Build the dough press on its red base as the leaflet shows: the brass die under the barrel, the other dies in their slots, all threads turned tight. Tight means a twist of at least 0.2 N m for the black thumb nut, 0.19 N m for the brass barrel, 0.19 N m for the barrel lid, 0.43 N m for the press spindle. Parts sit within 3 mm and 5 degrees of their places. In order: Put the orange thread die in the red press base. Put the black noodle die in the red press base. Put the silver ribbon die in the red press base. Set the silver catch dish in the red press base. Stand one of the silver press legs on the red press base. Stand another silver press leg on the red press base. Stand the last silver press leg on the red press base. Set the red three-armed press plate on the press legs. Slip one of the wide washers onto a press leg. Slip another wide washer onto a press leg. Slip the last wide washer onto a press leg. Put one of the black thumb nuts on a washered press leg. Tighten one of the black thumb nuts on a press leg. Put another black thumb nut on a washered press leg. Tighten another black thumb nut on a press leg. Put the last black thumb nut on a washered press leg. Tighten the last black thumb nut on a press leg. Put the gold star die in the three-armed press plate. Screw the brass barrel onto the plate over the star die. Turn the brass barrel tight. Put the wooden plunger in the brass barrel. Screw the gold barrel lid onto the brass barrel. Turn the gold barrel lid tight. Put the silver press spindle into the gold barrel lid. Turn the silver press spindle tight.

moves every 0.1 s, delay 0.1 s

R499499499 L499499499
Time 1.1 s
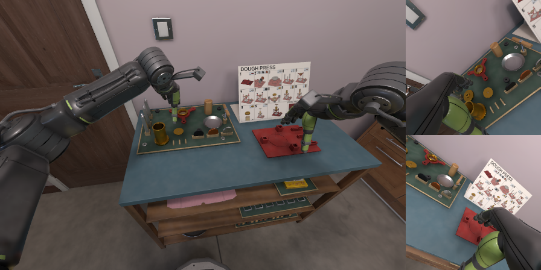C544 R569579336500600501495499600096t515488623i521606624m504606625r487607622l472604602e626566272 L475583371500600500506500400096t515512623i521394624m504394625r487393622l472396602e415557306 E497544

B502498496
B507493487
B513485475
B519478462
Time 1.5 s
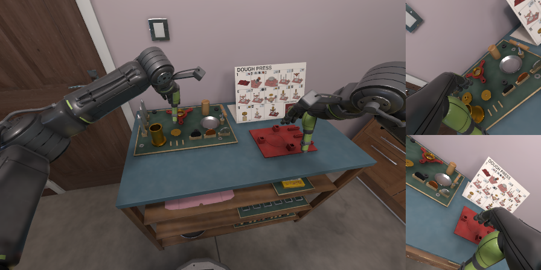C543 R569578336501600501495499600096t515488623i521606624m504606625r487607622l472604602e626566274 L475583371500600500506500400096t515512623i521394624m504394625r487393622l472396602e415557305 E497544

B525471451
B529466441
B532461434
B535458429
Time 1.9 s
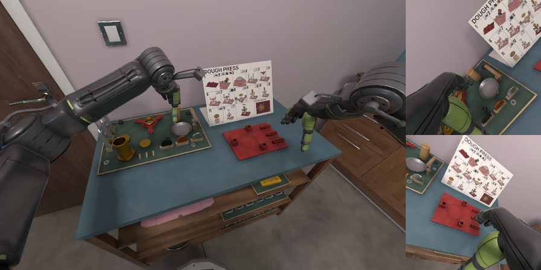C544 R569579336500600500495500600096t515488623i521606624m504606625r487607622l472604602e623566273 L475583371500600500506500400096t515512623i521394624m504394625r487393622l472396602e412557301 E497544

B536456426
B536455425
B535456426
B534459430
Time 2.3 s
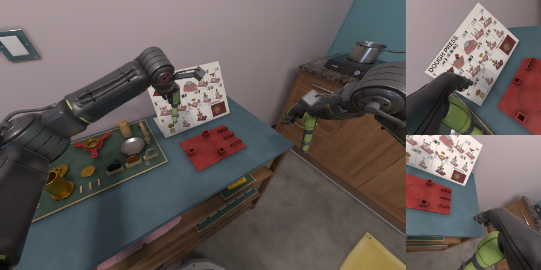C544 R569579335500600500495500600096t515488623i521606624m504606625r487607622l472604602e622566273 L475583371500600500506500400096t515512623i521394624m504394625r487393622l472396602e411557300 E497544

B531463436
B527468445
B523473455
B518480466
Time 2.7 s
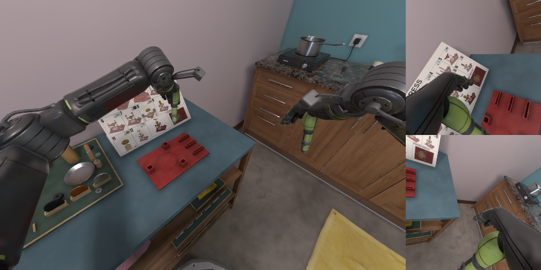C544 R569579335500600500495500600096t515488623i521606624m504606625r487607622l472604602e623566272 L475583370499600500506500400096t515512623i521394624m504394625r487393622l472396602e411557302 E497544

B511488478
B504495490
hold
hold
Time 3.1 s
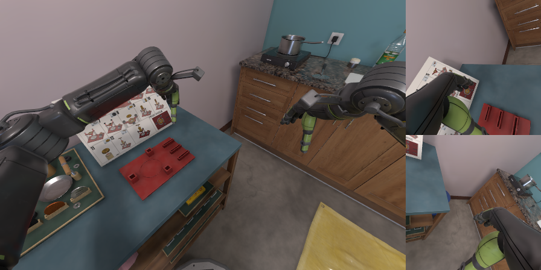C544 R568579335500600500494499600096t515488623i521606624m504606625r487607622l472604602e624566271 L474583370499600500506500400096t515512623i521394624m504394625r487393622l472396602e413557305 E497544

hold
hold
hold
hold
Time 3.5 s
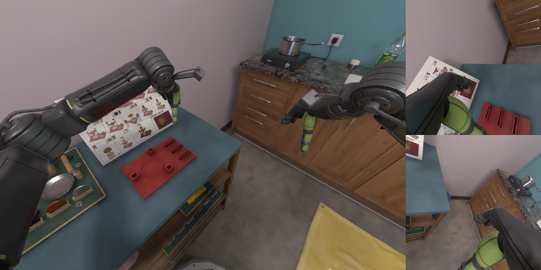C544 R569579336500600500495500600096t515488623i521606624m504606625r487607622l472604602e626566272 L475583371500600500506500400096t515512623i521394624m504394625r487393622l472396602e415557306 E497544

hold
hold
hold
E501500
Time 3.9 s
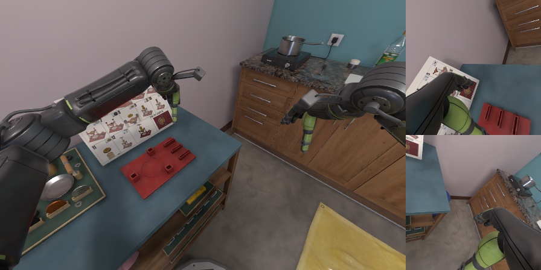C544 R569579336500600501495499600096t515488623i521606624m504606625r487607622l472604602e626566272 L475583371500600500506500400096t515512623i521394624m504394625r487393622l472396602e415557306 E497544

E515498
E542496
E576492
E606489
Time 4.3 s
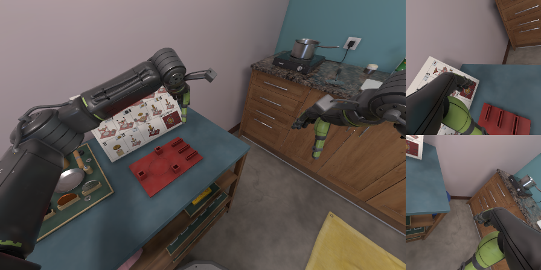C543 R579579328500600501505499600096t515488623i521606624m504606625r487607622l472604602e629566259 L489583373500600500496500400096t515512623i521394624m504394625r487393622l472396602e422557314 E502543

E626486
E633486
E625487
E602489
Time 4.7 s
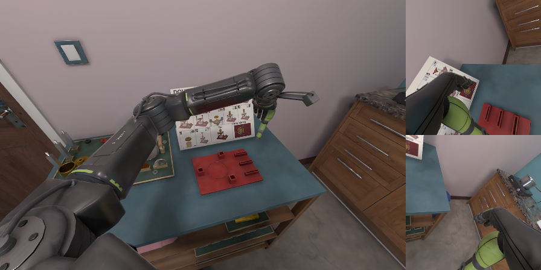C540 R617580274500600500555499584096t515488623i521606624m504606625r487607622l472604602e625567189 L563584358500600500446500416096t515512623i521394624m504394625r487393622l472396602e476558341 E533540

E569493
hold
hold
hold
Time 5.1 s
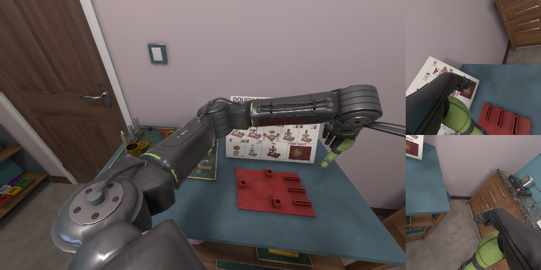C538 R625581237500600500577499564096t515488623i521606624m504606625r487607622l472604602e607568154 L598585334500600500423500436096t515512623i521394624m504394625r487393622l472396602e509559344 E550538

hold
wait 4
Li501500500r500511501l500502501
Li502500500m501500500r500542494l502524507
Li502500500m502500500r502563467l506554496
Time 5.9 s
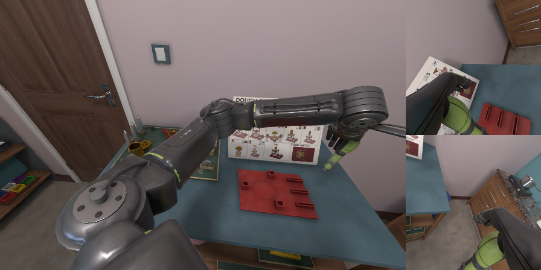C538 R625581236500600500578499563096t515488623i521606624m504606625r487607622l472604602e607568153 L599585333500600500423500437096t515512623i522395624m504394625r487401622l472398603e510559344 E551538

Lr503551448l507561468
Lr502523457l505538455
Ll501511465
Ll500500486
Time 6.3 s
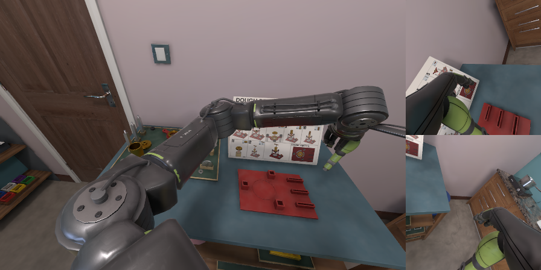C538 R625581236500600500578499563096t515488623i521606624m504606625r487607622l472604602e607568153 L599585333500600500423500437096t515512623i523394624m506394625r490461572l479462570e510559344 E551538

Lt500499500i501501500m500501500r500499495l500499494
L492495503500499500500t500488501i500515501m500512500
L481490506501498501500i500515501
L467489511501495503500t500486501i500513500m500512500
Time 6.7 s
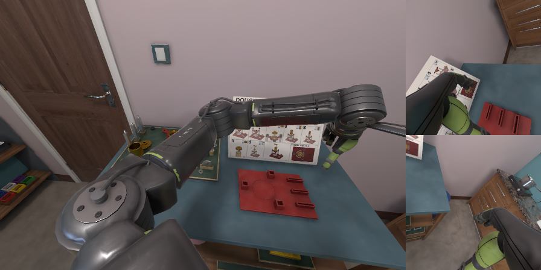C538 R625581236500600500578500563096t515488623i521606624m504606625r487607622l472604602e607568153 L596584334499600500423500436088t515505624i523404626m506401625r490460567l478461560e509559344 E551538

L456493515502491506500t500488500i500511500m500512500
L450498518503488507500t500487500i500512500m500512500
L449502518504486508500t500488500i500512500m500512500e475494511
L449504518505485509500t500489500i500512500m500512500e472484510
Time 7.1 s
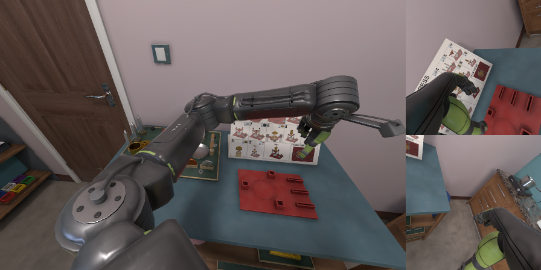C538 R625581236500600500578499563096t515488623i521606624m504606625r487607622l472604602e607568153 L577582340491600503434497425057t515490624i523419625m506416625r490460566l478461560e500557349 E551538

L450505518506485509500t500490500i500512500m500512500e469475509
L449507518507485509500t500491500i500505500m500512500e470473506
L449508518507485509500t500491500i500505500m500505500e470474504
L449508518507485509500t500497500m500504500e472477502
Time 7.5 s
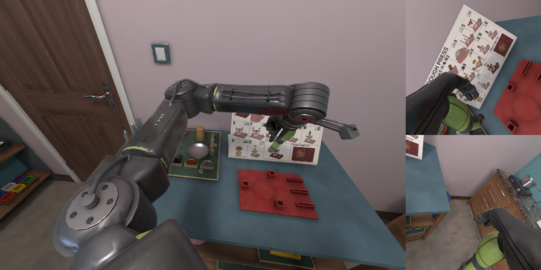C538 R625581236500600500578499563096t515488623i521606624m504606625r487607622l472604602e607568153 L555585349477597510453497412031t515478625i523431625m506431626r490460566l478461560e486548353 E551538

L450510518507486508500t500497500e473479500
L451512517508486508500t500494498i500504499m500505498r500500499l501500499e474480499
L451512517508487507500t500499500i500501500m500501500r501500500e476482497
L451514517507489506500t500499500i500499500r501500500e472489498
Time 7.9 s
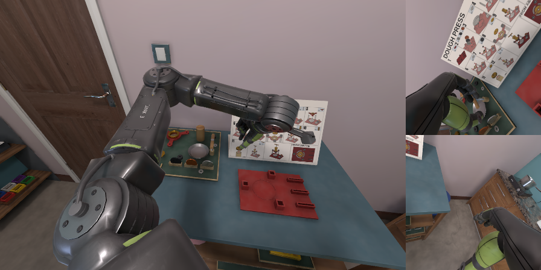C538 R625581236500600500578499563096t515488623i521606624m504606625r487607622l472604602e607568153 L533590356463592514473504404021t515472624i523435625m506435624r490460566l479461560e474539353 E551538

L451515517505492505500t500502501r500500501e467500499
L452517517503495503500r499500500e461510499
L452520517
L454524516501500501500
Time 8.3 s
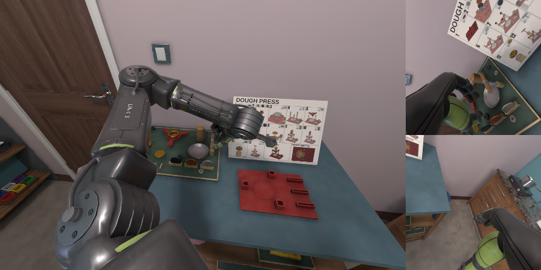C538 R625581236500600500578499563096t515488623i521606624m504606625r487607622l472604602e607568153 L512597364457589515483509402024t515473624i523433625m506434625r490460566l479461559e459538352 E551538

L456527515
L461532513
L467539511
Re500500500 L477538507e480520492
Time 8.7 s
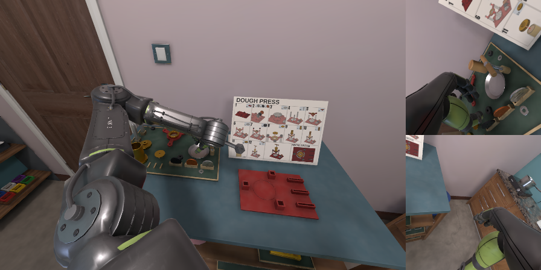C538 R625581236501600500578499563096t515488623i521606624m504606625r487607622l472604602e608568153 L494611371456589516483509402025t515473625i523433625m506434625r490460566l479461559e438549349 E551538

L488532503e492514498
L495520501e499507501
L499507500e500503501
Le499501500
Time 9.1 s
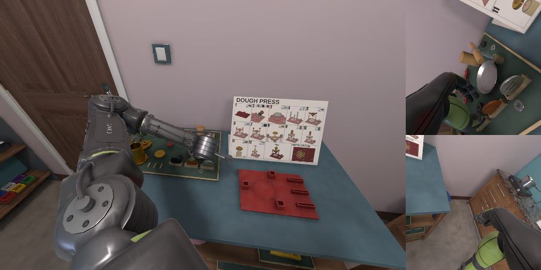C538 R625581236501600500578499563096t515488623i521606624m504606625r487607622l472604602e608568153 L489623373456588516483509402025t515473625i523433625m506434625r490460566l479461559e434556347 E551538

hold
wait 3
L500498499
hold
hold
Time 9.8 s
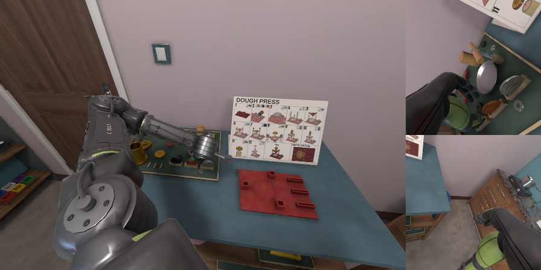C538 R625581236501600500578499563096t515488623i521606624m504606625r487607622l472604602e608568153 L489623373456589516483509402025t515473625i523433625m506434625r490460566l479461559e434556347 E551538

L500500499t500498500i500501500m500501500
L500507498t500494500i500505500m500505500
L501514497
L501517498t500495500i500505500m500505500
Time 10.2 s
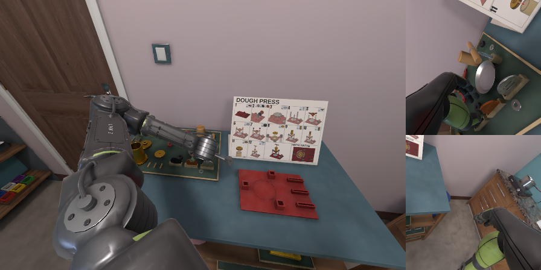C538 R625581236501600500578499563096t515488623i521606624m504606625r487607622l472604602e608568153 L489625372456588516483509402018t515470625i524436625m506436626r490460566l479461559e434556347 E551538

L500516499t500495500i500505500m500505500
L499510499t500495500i500505500m500505500
Lt500495500i500505500m500505500
Lt500495500i500505500m500505500
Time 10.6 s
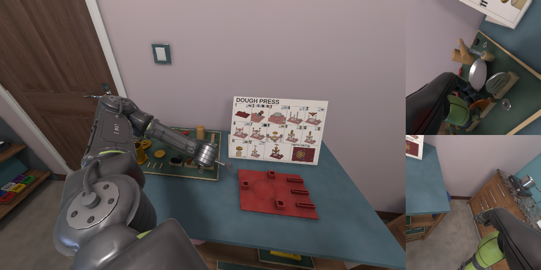C538 R625581236501600500578499563096t515488623i521606624m504606625r487607622l472604602e607568153 L489631372456588516483509402006t515464625i524442625m506443626r490460566l479461559e437557348 E551538

Lt500495500i500505500m501505500
Lt500499500i500504500m500503500
Lt501490496i499504498m500504497r500500499
Lt502480491i498508496m499508495r500500497l500500498
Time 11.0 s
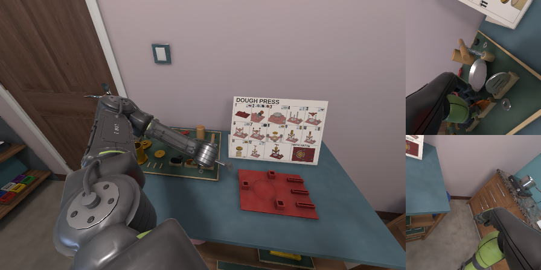C538 R625581236501600500578499563096t515488623i521606624m504606625r487607622l472604602e607568153 L489631372456588516483509402001t515462625i524446626m506446626r490460566l479461559e437557348 E551538

Lt503473487i497511494m499511493
Lt503475489r500500497l501500497
Li497512495m499512494r500500497
L500497499l501499498
